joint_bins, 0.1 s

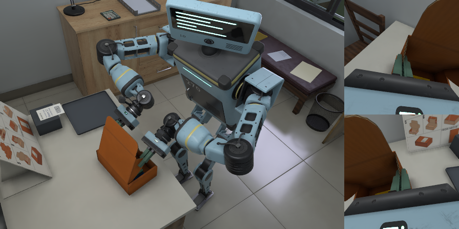R joints 117 29 -106 121 20 -90 107, 564 -99 156, 89 -5 -45, -7 -100 -3, 2. L joints 117 29 -107 122 19 -90 108, 562 104 153, 89 6 -44, 8 -100 3, 2. Torso joints 417. Base. Camera 955 610 1081, -52 -48 -71, -73 68 8

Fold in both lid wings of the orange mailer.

123 125 118 129 105 118 137 1 123 125 119 130 108 118 136 0 128 128 128 128
